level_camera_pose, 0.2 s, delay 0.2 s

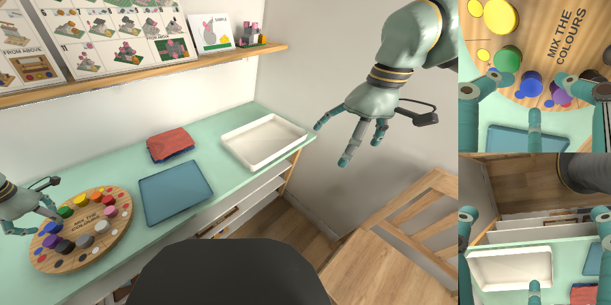R 302 268 319, 0 100 0, -100 0 -1, 142, tips 0 -82 147, 71 41 147, -71 41 147. L -586 515 220, -1 100 0, 99 1 -12, 57, tips 0 37 147, 32 -18 147, -32 -18 146. Base. Camera 1382, 0 69 72, 100 0 0
R575567330500600500400500499142t500500500i500500500m500500500 L353629305499600500599501488057t500500500i500500500m500500500 B500500500

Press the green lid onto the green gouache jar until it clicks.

L361621278500600500599500489058t500500499
